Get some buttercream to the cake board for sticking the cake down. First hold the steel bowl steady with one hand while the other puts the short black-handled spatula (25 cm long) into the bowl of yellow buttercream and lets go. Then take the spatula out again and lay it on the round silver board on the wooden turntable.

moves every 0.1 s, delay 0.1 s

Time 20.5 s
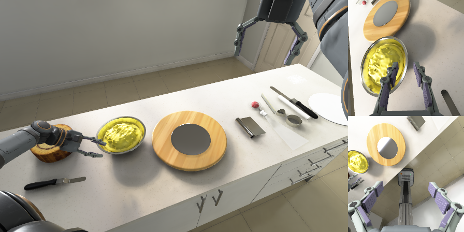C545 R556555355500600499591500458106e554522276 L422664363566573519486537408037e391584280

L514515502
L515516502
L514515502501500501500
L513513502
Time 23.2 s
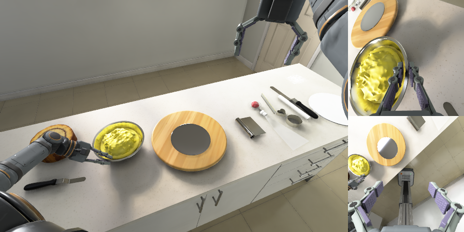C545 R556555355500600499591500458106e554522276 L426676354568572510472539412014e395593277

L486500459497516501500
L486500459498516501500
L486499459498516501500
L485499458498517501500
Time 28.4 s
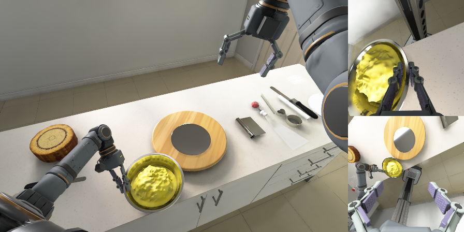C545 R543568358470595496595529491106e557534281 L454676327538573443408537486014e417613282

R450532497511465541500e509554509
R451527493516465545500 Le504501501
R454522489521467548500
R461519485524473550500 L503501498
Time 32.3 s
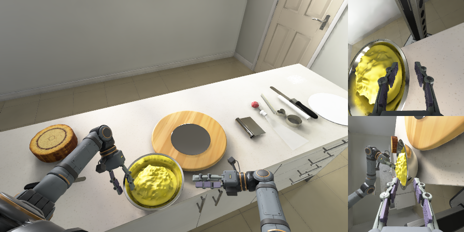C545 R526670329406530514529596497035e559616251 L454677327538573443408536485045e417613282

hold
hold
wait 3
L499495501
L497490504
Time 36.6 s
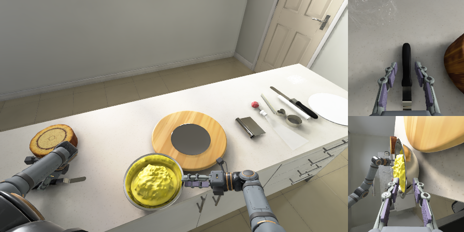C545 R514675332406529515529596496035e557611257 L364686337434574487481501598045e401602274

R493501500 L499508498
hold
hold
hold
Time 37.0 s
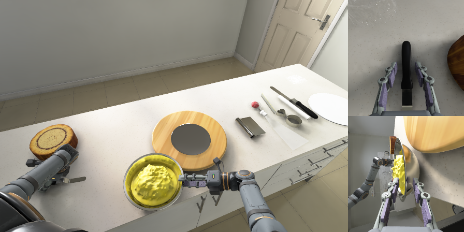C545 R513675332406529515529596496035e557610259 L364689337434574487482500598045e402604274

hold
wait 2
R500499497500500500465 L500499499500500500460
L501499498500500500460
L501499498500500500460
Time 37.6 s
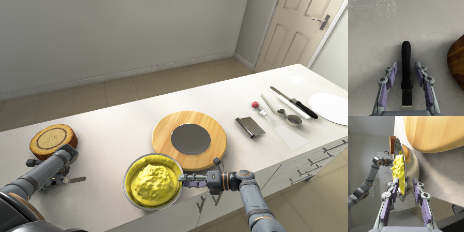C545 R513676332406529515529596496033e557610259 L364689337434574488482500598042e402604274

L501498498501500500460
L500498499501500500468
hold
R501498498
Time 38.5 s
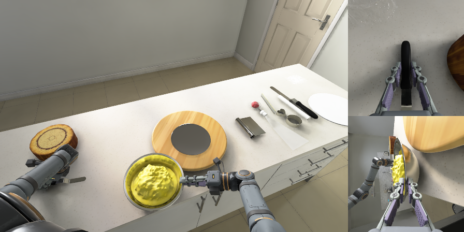C545 R513675332406530515529595496008e557610258 L364688337434575488482500598023e402603274

L502471499
L505462501499501501500
L516458504500507501500
L530461508500513502500
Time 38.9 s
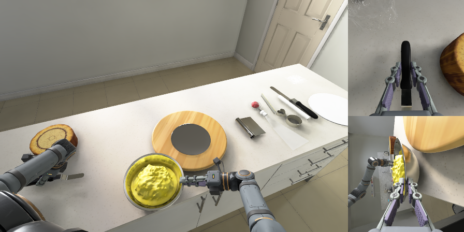C545 R513675332406530515529595496008e557610258 L365678338434574489483499599023e396597273

L545470511501520502500
L556478514501524503500
L561483517502527503500
L563485518503528503500
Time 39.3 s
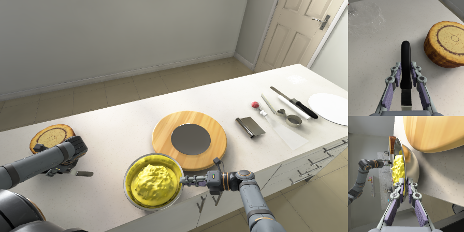C545 R513675332406530515529595496008e557610258 L385667344431572511514498599023e391590272

L563486518503528502500
L563486518503529502500
L563485518503529503500
L564485519504529503500
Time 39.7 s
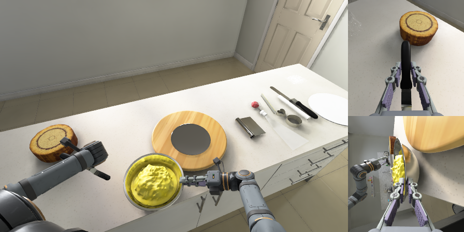C545 R513675332406530515529595496008e556610258 L408662350438569537548496588023e397601265

L565485519504529503500
L565485518504529503500
L565485518503529503500
L565485518503529503500
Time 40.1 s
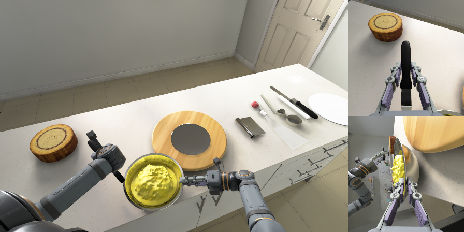C545 R512675332406530515529595496008e556610258 L431658357453565560576495565023e411615257

L565485518504530502500
L565486517504530502500
L565485517504530502500
L565485517503529503500
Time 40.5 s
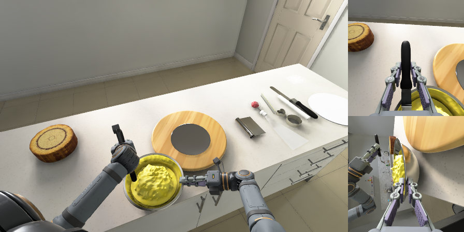C545 R512675332406530515529595496008e556610259 L455653364476561575594497533023e425623252

L566485517503530502500
L565486516503529502500
L555487513503525501500
L542490509502519501500
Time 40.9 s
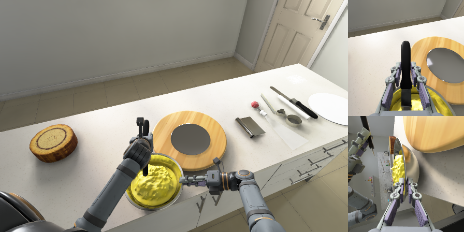C545 R512675332406530515529595496008e556610258 L477648370501559581600500499023e438627253

L524493505502512501500
L510496502501506500500
hold
hold
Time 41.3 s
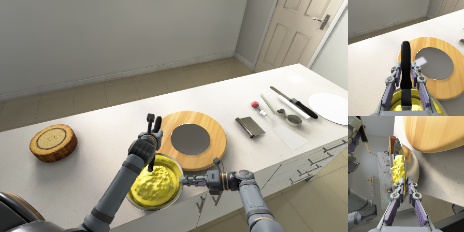C545 R512675332406530515529595496008e556610258 L483647372509558581599500488023e440628255

L501499498
hold
L501502498
L500507498
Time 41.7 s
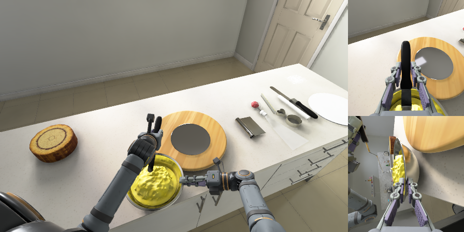C545 R512675332406530515529595496008e556610258 L483647372510558581599500488023e440628254

L500513497
L500516497
L500518497
L500518497
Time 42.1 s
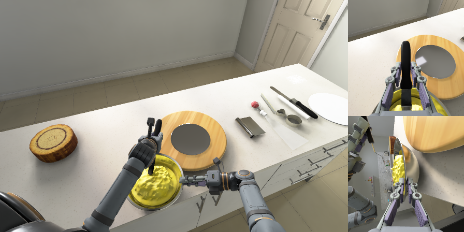C545 R512675332406530515529595496008e556610258 L483653371510558581599500488023e441628253

L500519497
L499517497
L497512496
L496507496
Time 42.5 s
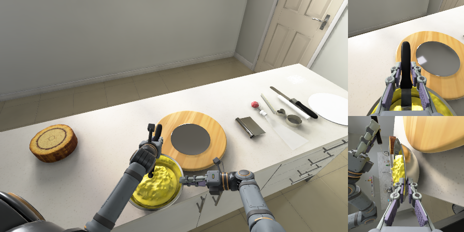C545 R512675332406530515529595496008e556610258 L482660371510558581599500488023e441628251

L495503496
L496502497
L496501497500499500500
L496501497
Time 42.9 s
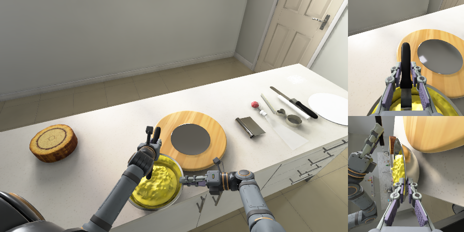C545 R512675332406530515529595496008e556610258 L481661370510558581599500488023e439627251

L495501497
L495501496499500500500
L494502495
L494503493
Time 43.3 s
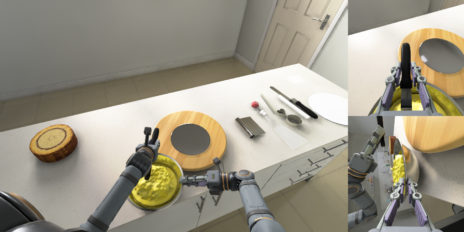C545 R512675332406530515529595496008e556610258 L479662369509559580599500489023e436627251

L493504491498500501500
L493504489
L493504487497500501500
L493504486497500500500
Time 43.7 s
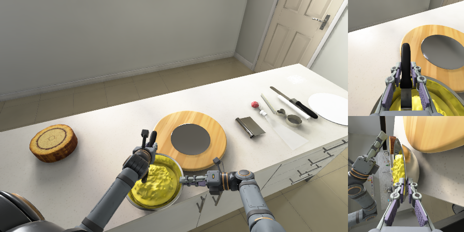C545 R512675332406530515529595496008e556610258 L476664366509561579599500489023e433626249

L493504486497500500500
L493504486497500500500
L494505486496500501500
L494505486496500501500
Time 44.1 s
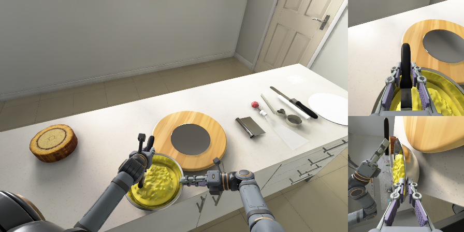C545 R512675332406530515529595496008e556610259 L473666361508564576599500489023e429624246

L495505486496500501500
L495505486496500500500
L496505485496500500500
L496505486496500500500
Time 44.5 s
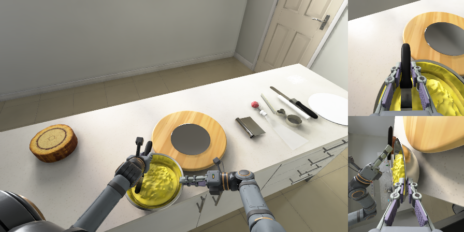C545 R512675332406530515529595496008e556610259 L471668356508568573599500489023e426623244

L497504488497500501500
L497504490497500501500
hold
hold
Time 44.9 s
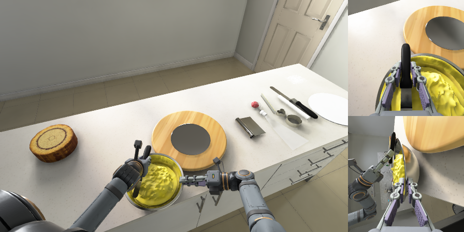C545 R512675332406530515529596496008e556610259 L470670353508571570599500489023e425622243

hold
L501500498500501500500
L501500499500503500500
L502499501501506500500
L502499503502507499500
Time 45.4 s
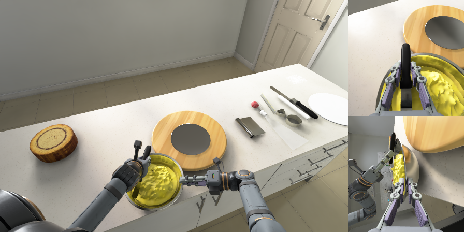C545 R512675332406530515529596496008e556610259 L470670353509570570599500487023e424622243

L503499503503508499500
L503498503503508499500
L503498503504508499500
L502498503506507499500
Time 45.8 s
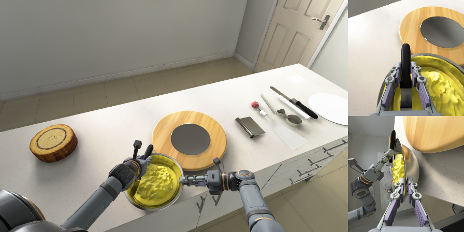C545 R512675332406530515529596496008e556610258 L471670355517568571597500476023e419619246

L502500502507506498500
L502500501507504498500
L502501500506503498500
L501500499505502499500
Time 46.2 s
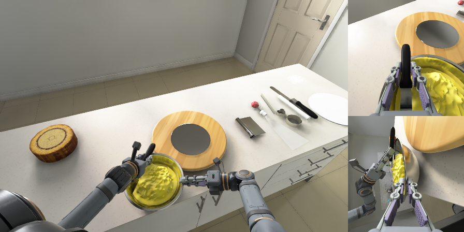C545 R512675332406530515529595496008e556610259 L472670356524562575595500470023e417618245

L501500499503501499500
hold
hold
hold
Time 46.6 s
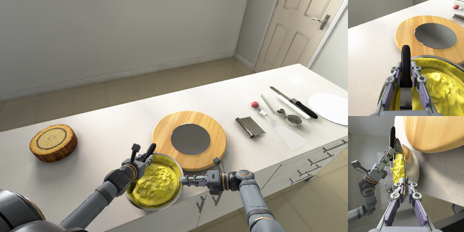C545 R512675332406530515529596496008e556610259 L472670357526559577595500468023e417618244

L500499498500500500523
hold
hold
hold
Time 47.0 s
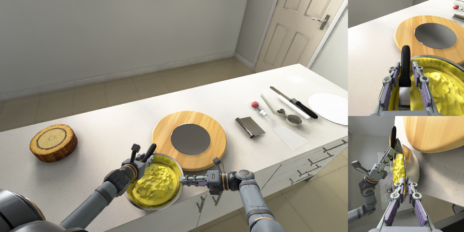C545 R512675332406530515529596496008e556610259 L472670356526559576595500468038e417618244

hold
hold
L501498499
hold
hold
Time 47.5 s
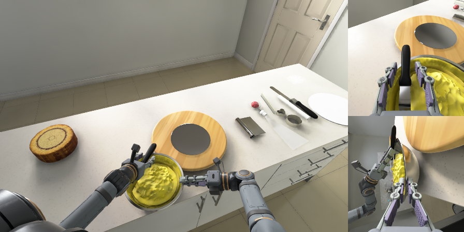C545 R512675332406530515529596496008e556610259 L472670356526559577595500468046e417618244

hold
L500497498
L500493498
L499488497
L499482495499500501500
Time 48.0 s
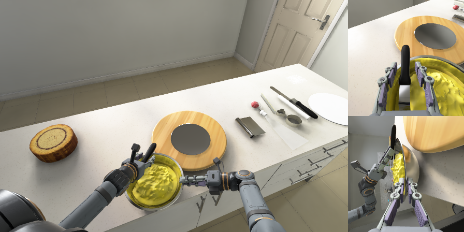C545 R512675332406530515529596496008e556610259 L472669356526559577595500468046e415617245

L498478494496500502500
L498475492492500503500
L498475491489500504500
L498475490486500504500
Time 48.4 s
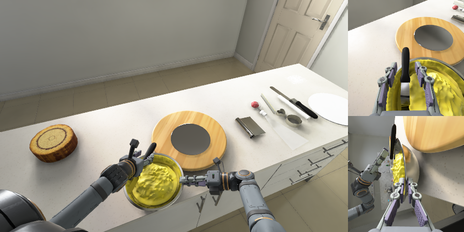C545 R512675332406530515529596496008e556610259 L471661354524564573595500468046e408612249

L498477491486500504500
L498481492488500504500
L498487494492500503500
hold
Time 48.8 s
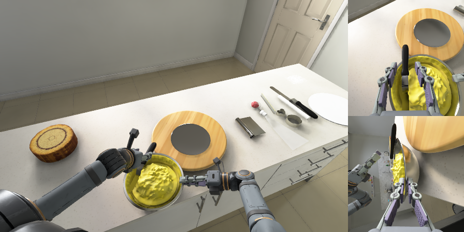C545 R512675332406530515529596496008e556610259 L470654351521576561595500468046e401606259

hold
hold
L501504502500501500500
L502510506
